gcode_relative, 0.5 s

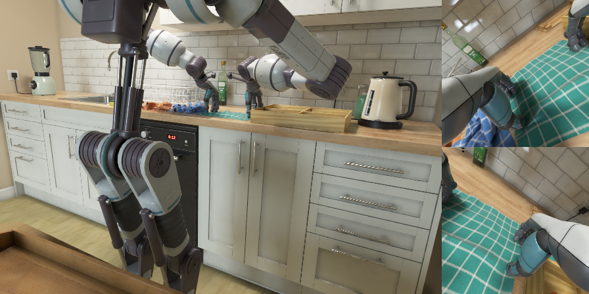R 698 -75 930, 1 -1 -100, 100 -1 1, 59, tips 21 19 153, 30 98 154, 6 98 154. L 683 162 931, -1 1 -100, -100 0 1, 61, tips 21 -18 153, 30 -101 155, 6 -97 154. Base. Camera -654 -606 1128, 86 45 -25, 47 -88 3

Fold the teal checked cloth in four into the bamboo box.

T1 G91 G1 X-0.2 Y-0.3 Z-0.3 A0.0 B0.0 C0.0 S62.4
T1 M100 (thumb) 1.5 -2.2 -0.5
T2 G91 G1 X-1.8 Y-0.6 Z4.7 A0.0 B-0.7 C0.0 S61.9
T2 M100 (index) 0.0 2.4 -0.7
